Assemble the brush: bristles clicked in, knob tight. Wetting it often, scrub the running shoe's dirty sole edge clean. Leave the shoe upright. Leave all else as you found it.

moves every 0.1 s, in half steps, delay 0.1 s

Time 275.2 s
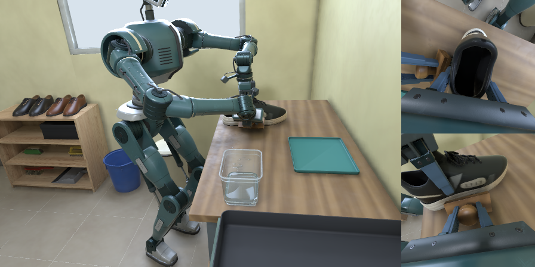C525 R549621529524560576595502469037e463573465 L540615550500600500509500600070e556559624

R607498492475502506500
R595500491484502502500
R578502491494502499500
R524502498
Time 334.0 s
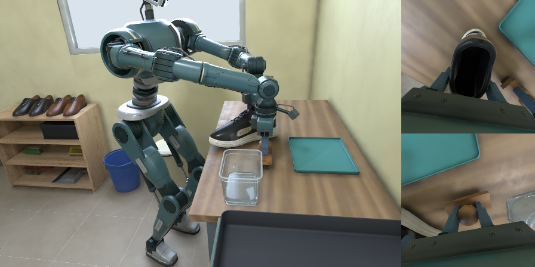C525 R547620462501600500474500403037e474545466 L543613507500600500531500405069e540565582

L490500494500462502500
L490500494500462502500
L491500496500462500500
L490498494498462500500
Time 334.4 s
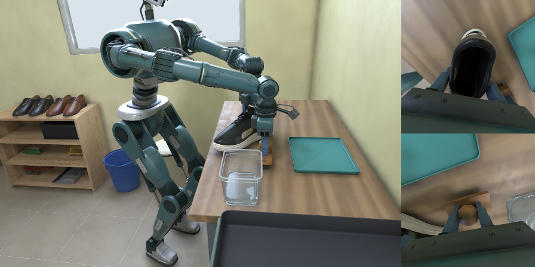C525 R547620462501600500474500403037e474545466 L541613506500600500557500418069e539566581

L488498493498462500500
L486500493500462500500
L485500491500462500500
L485500491500464500500
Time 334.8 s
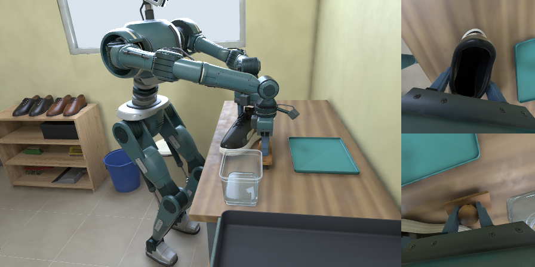C525 R547620462501600500474500403037e474545466 L538613505500600500578500437069e537567579

L485500491500462500500e487512491
L485500489498462500500
L485500487498464500500
L485500489500466502500
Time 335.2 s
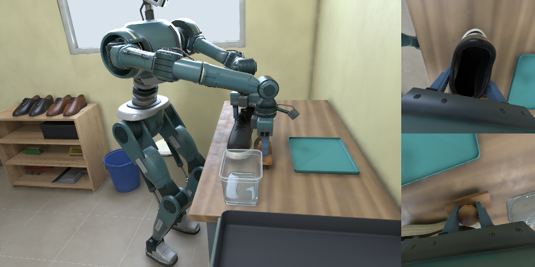C525 R547620462501600500474500403037e474545466 L535613503500600500591499459069e535569578

L487502491500470502500
L492504492498478500500
L497506495498488500500
L500506498
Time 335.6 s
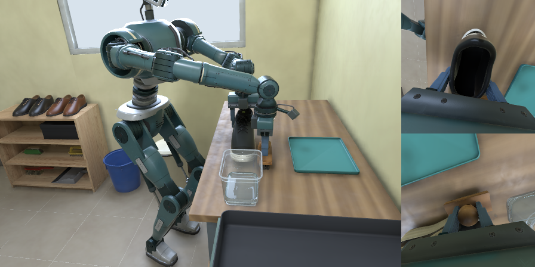C525 R547620462501600500474500403037e474545466 L532614501500600500598500478069e533570576

hold
L502500500500500498500
hold
hold
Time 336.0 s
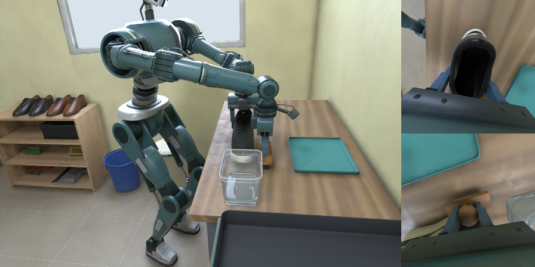C525 R547620462501600500474500403037e474545466 L532615501500600500598500478069e533570576

hold
hold
R496514499500500502525 L502502500500500500540
hold
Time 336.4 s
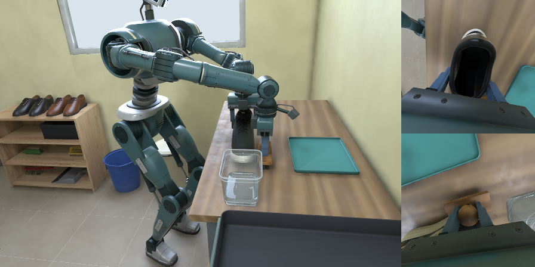C525 R547620462501600500474500403040e474545466 L532615501500600500598500478070e533570576

hold
hold
hold
L500502498
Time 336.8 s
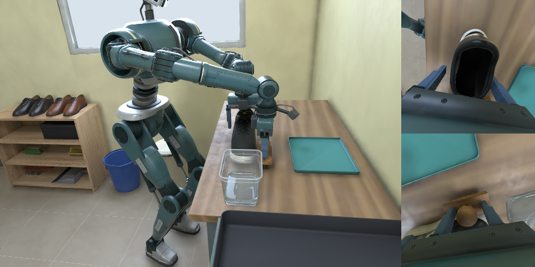C525 R547620462501600500474500403060e474545466 L532615501500600500598500478102e533570576

hold
hold
hold
hold
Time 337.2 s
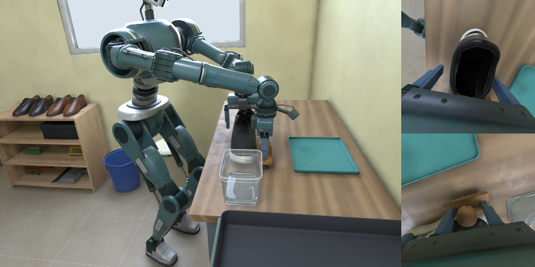C525 R547620462501600500474500404060e474545466 L532615501500600500598500478109e533571576

hold
hold
R498506500 L502496500
R498494500 L502486500
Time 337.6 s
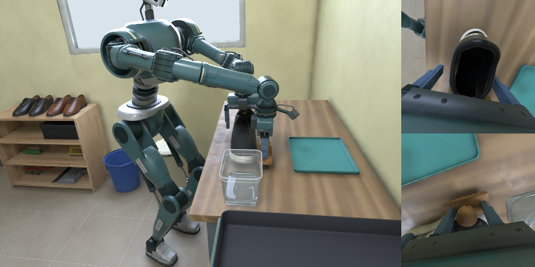C525 R547620462501600500474500403061e474545466 L532615501500600500598500478109e533570576

R499474502 L500468500
R499450502 L498444500
R497436503 L496428501
R492432508 L494418501
